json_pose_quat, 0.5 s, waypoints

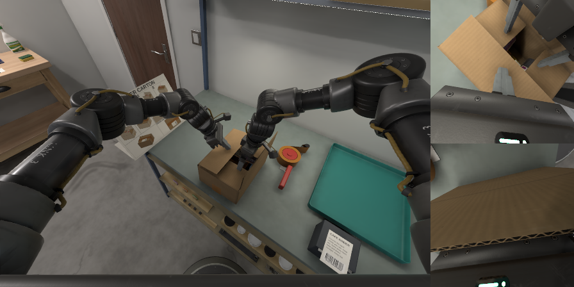R 542 -137 994, 7 9 -99, -81 59 0, 110. L 592 -56 1011, -3 -58 -81, -100 5 1, 0. Base. Head 0 49. Camera 126 -1 1574, 65 0 -76, 0 -100 0
{"right": {"position": [0.542, -0.137, 0.994], "rotation": [0.050, -0.454, 0.889, 0.023], "gripper": 0.110}, "left": {"position": [0.592, -0.056, 1.011], "rotation": [0.222, 0.659, -0.688, 0.208], "gripper": 0.000}, "base": [0.000, 0.000, 0.000], "head": [-0.001, 0.861]}

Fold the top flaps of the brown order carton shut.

{"right": {"position": [0.540, -0.136, 1.011], "rotation": [0.066, -0.445, 0.892, 0.034]}, "left": {"position": [0.594, -0.052, 0.994], "rotation": [0.217, 0.660, -0.689, 0.205]}, "base": [0.000, 0.000, 0.001]}
